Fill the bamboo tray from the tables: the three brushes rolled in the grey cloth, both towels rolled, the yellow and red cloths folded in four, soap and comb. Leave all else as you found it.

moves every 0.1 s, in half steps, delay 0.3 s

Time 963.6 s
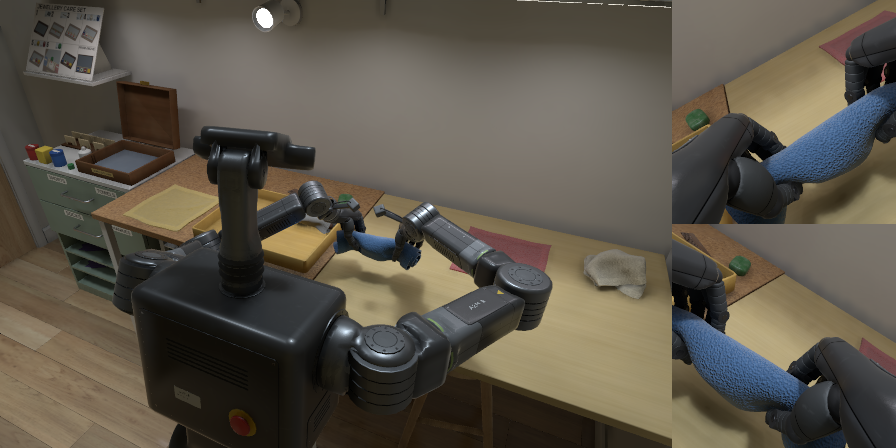C533 R541688510475596511528496596012t515528625i521555627m503554626r487549622l472550610e581642410 L514688522525596489447504415012t518468624i521440626m504442625r487446622l473445609e417670485

R499496498t500507499
Rt500508499i499494498
hold
Rm501497499
hold
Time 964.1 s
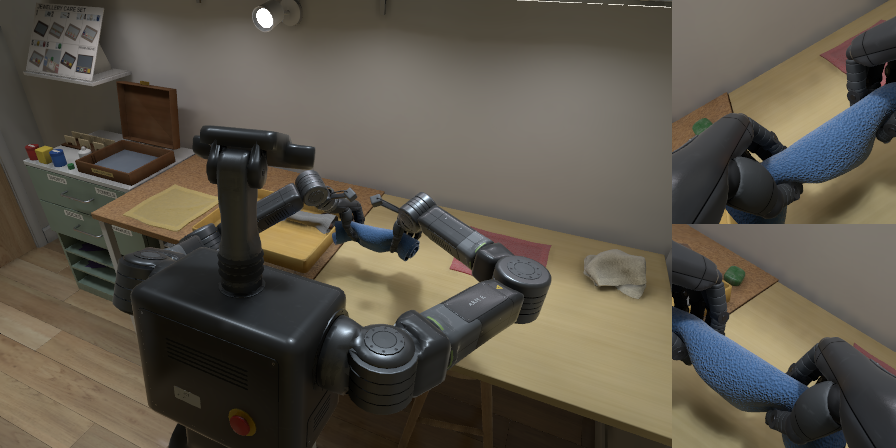C533 R539683511476596513530495595012t515527626i522554627m503554626r487549622l472550610e581639411 L514683524525596489445505416012t518468624i521440626m504442625r487446622l473445609e417666486

B501504500
B503513500
B506525500
B508537500
B510547500
B512554500
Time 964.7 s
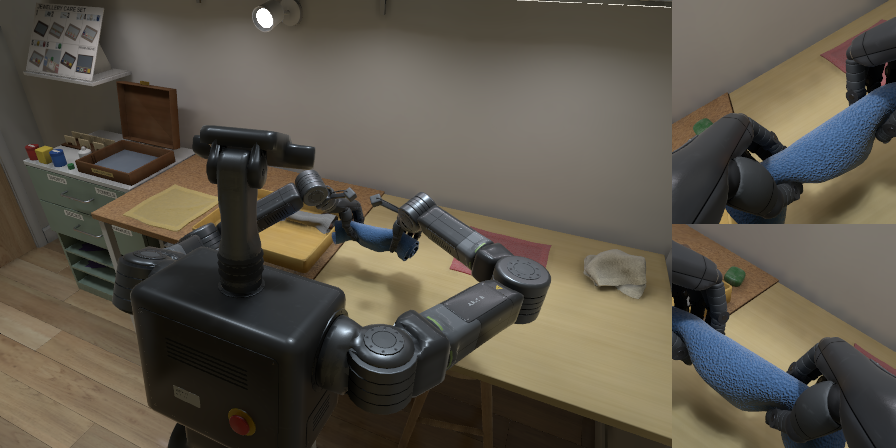C533 R538683513475596513530495595011t515528626i521554627m504554627r487549622l472550610e577639414 L512683525525596490445505417012t518468624i521440626m504442625r487446622l473445609e413666489

B514560500
B515564500
B515567500
B515567500
B514566500
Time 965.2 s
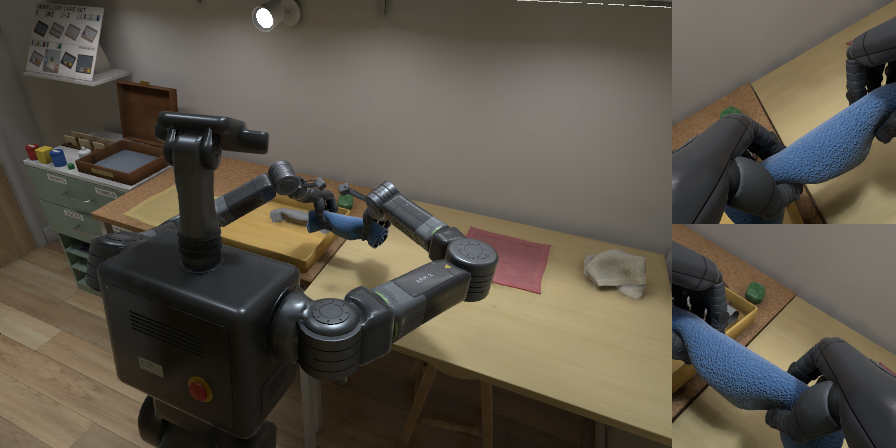C533 R518683528476596513530495595011t515528626i521554627m504554627r487549622l472549610e559639428 L492683541525596489445505416012t518468624i521440626m504442625r487446622l473445609e396666503

B514561500
B512555500
B511548500
B509538500
B507528500
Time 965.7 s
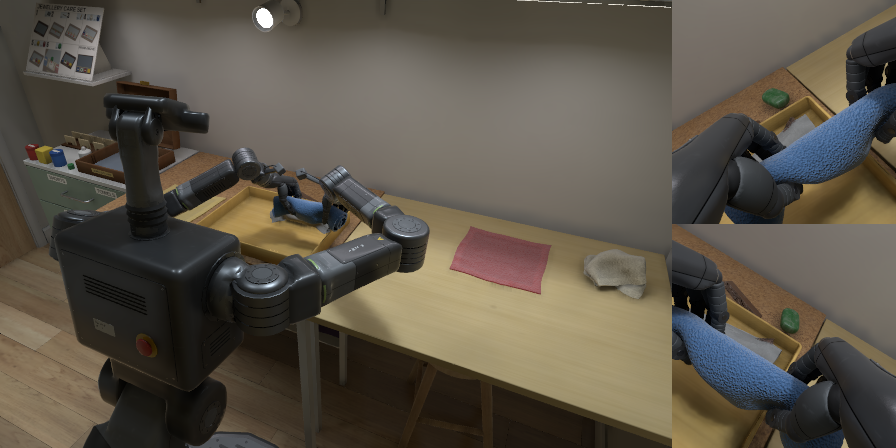C533 R488683552476596513530495595011t515528626i521554627m504554627r487549622l472550610e527639453 L462683564525596489445505416012t518468624i521440626m504442625r487446622l473445609e364666528

B504517500
hold
hold
hold
hold
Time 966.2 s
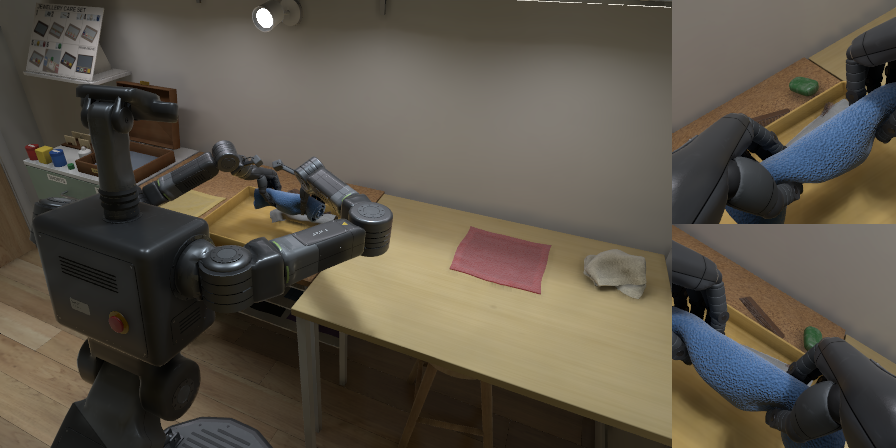C533 R476683562476596513530495595011t515528626i521554627m504554627r487549622l472550610e517639461 L450683575525596489445505416012t518468624i521440626m504442625r487446622l473445609e354666537

hold
hold
hold
hold
R501510510 L500510508
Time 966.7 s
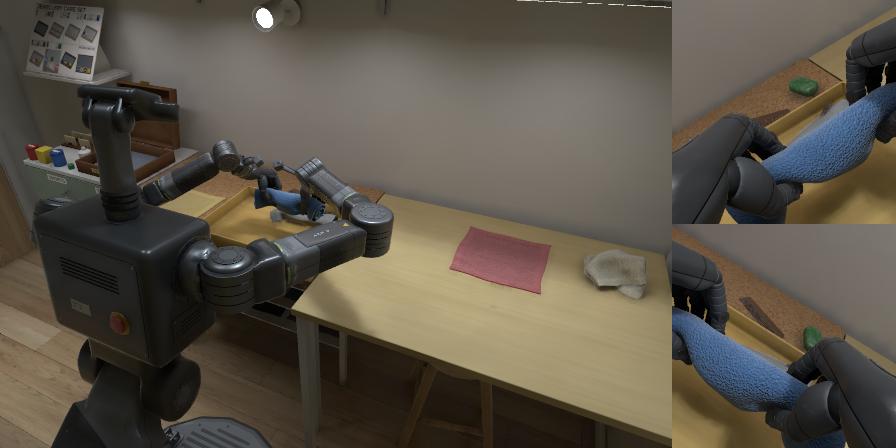C533 R476683562476596513530495595011t515528626i521554627m504554627r487549622l472549610e517639461 L450683574525596489445505416012t518468624i521440626m504442625r487446622l473445609e354666537

R502524522 L501524520
R501536529 L501536529
R503534528 L504534530
R503532528 L503532528
R503530526 L502530524
